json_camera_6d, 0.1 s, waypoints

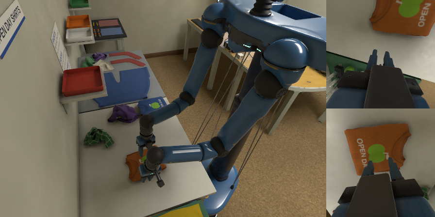R -102 253 1093, -9 83 54, -85 22 -47, 44. L -84 348 949, -23 68 70, 91 -10 39, 22. Base. Camera 1023, 3 -73 -68
{"right": {"position": [-0.102, 0.253, 1.093], "rotation": [0.517, 0.504, -0.692, -0.852, 0.223, -0.474], "gripper": 0.044}, "left": {"position": [-0.084, 0.348, 0.949], "rotation": [-0.336, -0.729, 0.597, 0.914, -0.098, 0.395], "gripper": 0.022}, "base": [0.000, 0.000, 0.000]}

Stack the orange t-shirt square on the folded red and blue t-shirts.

{"right": {"position": [-0.076, 0.255, 1.091], "rotation": [0.405, 0.613, -0.678, -0.910, 0.204, -0.360], "gripper": 0.044}, "left": {"position": [-0.012, 0.355, 0.931], "rotation": [-0.317, -0.706, 0.633, 0.924, -0.080, 0.373], "gripper": 0.022}, "base": [0.000, 0.000, 0.000]}
